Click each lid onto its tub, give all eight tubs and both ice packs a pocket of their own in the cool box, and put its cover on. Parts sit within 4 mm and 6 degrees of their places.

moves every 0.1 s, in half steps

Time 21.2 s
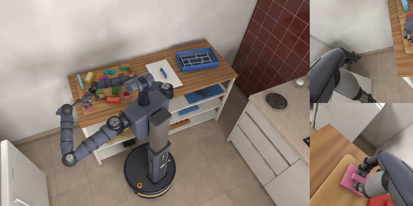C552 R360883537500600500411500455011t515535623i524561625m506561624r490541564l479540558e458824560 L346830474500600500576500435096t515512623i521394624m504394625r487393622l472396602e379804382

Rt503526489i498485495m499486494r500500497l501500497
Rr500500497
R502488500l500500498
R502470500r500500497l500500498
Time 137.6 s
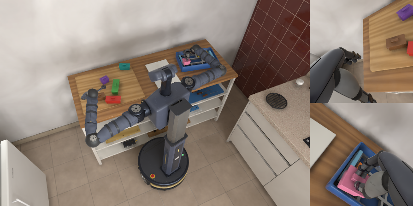C552 R582854662500600499470501595010t515534623i523560625m507560625r490542556l478542551e634808573 L383830508500600500570500428096t515512623i521394624m504394625r487393622l472396602e408804413

R564508543502520498500
R536516524500512498500
R514516511
R504508503502502500500
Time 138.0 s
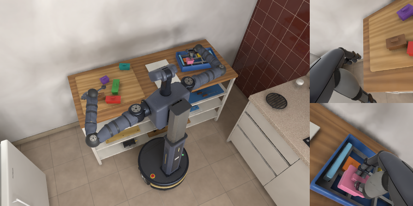C552 R589857667500600500478500597010t515534623i523560625m507560625r490542556l478542551e634808574 L383830508500600500570500428096t515512623i521394624m504394625r487393622l472396602e408804413

Rt502524490m498487494r500501500
hold
R498498500
hold
hold
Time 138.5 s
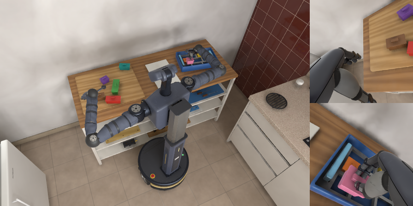C552 R589857667500600500478500598010t514534623i523560625m505560625r490543556l478542551e634808573 L383830508500600500570500428096t515512623i521394624m504394625r487393622l472396602e408804413

R498498500
hold
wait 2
R498520498502498502500
R499542496505496505500
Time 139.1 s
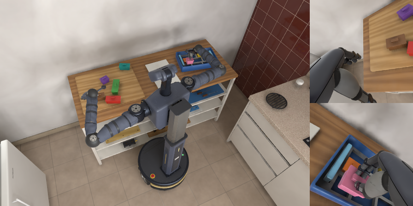C552 R588859667499600501477499597010t514534623i523560625m505560625r490543556l478542551e634808573 L383830508500600500570500428096t515512623i521394624m504394625r487393622l472396602e408804413

R501552496
R500546500
R500536500t501524490m501488494
R498526500
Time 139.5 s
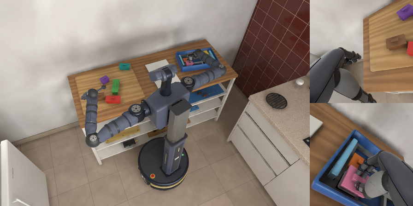C552 R588869667497600502476497597010t514534623i523560625m506560625r490543556l478542551e634808573 L383830508500600500570500428096t515512623i521394624m504394625r487393622l472396602e408804413

R500522500
R500518500
R500520500
R500516500
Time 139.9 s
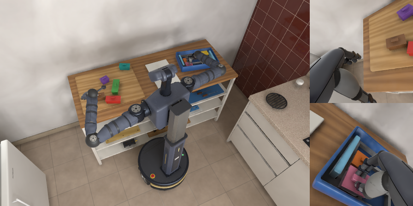C552 R588873667497600502476497597010t514534623i523559625m507560624r490543556l478542551e634808574 L383830508500600500570500428096t515512623i521394624m504394625r487393622l472396602e408804413

R500508500
hold
hold
R500502500
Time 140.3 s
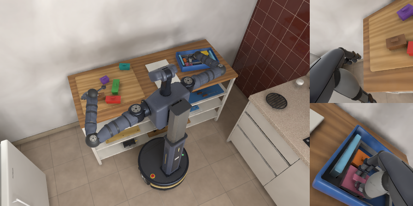C552 R588874667497600502476497597010t514534623i523559625m507560624r490543556l478542551e634808574 L383830508500600500570500428096t515512623i521394624m504394625r487393622l472396602e408804413

Rt502519493i499491497m499490496
Rt500506498i500497499m499497499
R500500500t500499500i500501500m500501500
R500496500t500498500i500502500m500502500
R500492498t500497500i499503500m501503500
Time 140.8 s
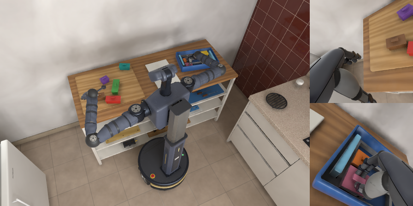C552 R588874667498600502476497597014t514532623i523561625m507562625r490543556l478542551e634808574 L383830508500600500570500428096t515512623i521394624m504394625r487393622l472396602e408804413

R498478498t500497500i500503500m500503500e504508490
R494464497
R477458490500496500500t501498501i500502500m500502500r500498503l500498504
R454460482500490500500t501498501i500502500m500502500r500497504l500499503
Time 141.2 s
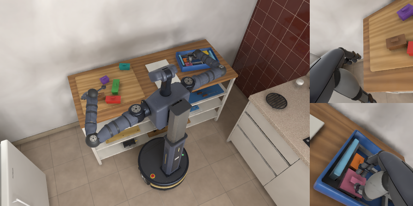C552 R586867666497600502475497597020t514529624i523564625m507565625r490542557l478541552e634809573 L383830508500600500570500429096t515512623i521394624m504394625r487393622l472396602e408804413

R424476469500482500500m499501500r500500505l501498505
R398492458500478498500r500499504l501500503
R382500452500476498500r500500502l500500503
R378500451500474500500r500500502l500500502
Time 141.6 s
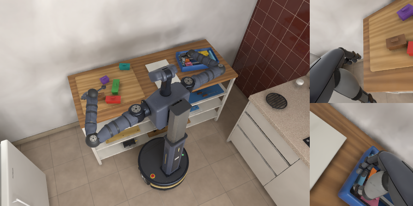C552 R566864657498600503461497592023t514528624i523566625m506566625r490541562l478540557e632808576 L383830508500600500570500429096t515512623i521394624m504394625r487393622l472396602e408804413

R377500449500472500500r500500502
R377500449500474500500r500499503l500500501
R377500449500474500500r500500502l500500501e454488555
R379500449498474500500r500500502e445480560 Le504492499
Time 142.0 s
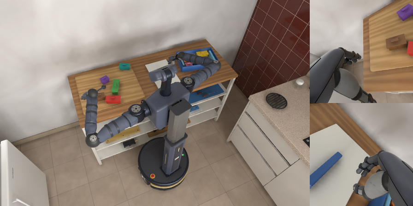C552 R539864646498600502443497582023t515528624i523566625m506566625r490540565l478540558e624806587 L383830508500600500570500428096t515512623i521394624m504394625r487393622l472396602e408804413

R379500449498474500500e435480558
R379500449500474500500l501499501
R377500449500472498500
R377500449500472498500
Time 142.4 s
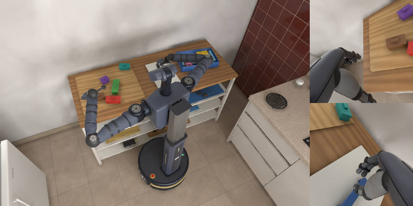C552 R512864635499600502428498569023t515528624i523566625m506566625r490540566l479539559e609803600 L383830508500600500570500428096t515512623i521394624m504394625r487393622l472396602e408804413

R377498451500474500500e404486553
R379500449500474500500e399484546
R379500449500474500500e392486539
R379500449500474500500
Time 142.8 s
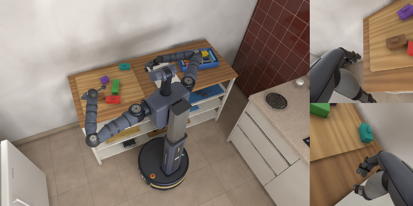C552 R486865624500600501415499553023t515528624i523566625m506566625r490540566l479539560e586800610 L383830508500600500570500429096t515512623i521394624m504394625r487393622l472396602e408804413

R377498449500474500500
R379498449498474502500
R379500449500474502500e382500504
R379500449500474500500e381498496
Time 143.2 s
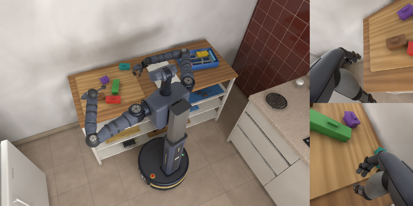C552 R459864612500600500407499536023t515528624i523566625m506566625r490540566l479539560e561800613 L383830508500600500570500428096t515512623i521394624m504394625r487393622l472396602e408804413

R379500449500474500500e381502486
R379500449500474500500e386506477
R378498451500474500500
R380496451500474502500
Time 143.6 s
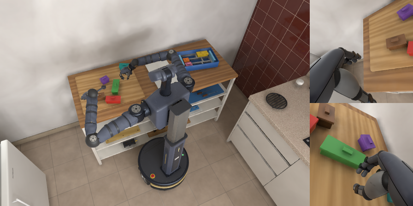C552 R432864601501600500401501516023t515528624i523566625m506566625r490540566l479539560e534801608 L383830508500600500570500429096t515512623i521394624m504394625r487393622l472396602e408804413

R396502456500478502500
R413504465500482502500
R445508478502488500500
R473512489502494500500
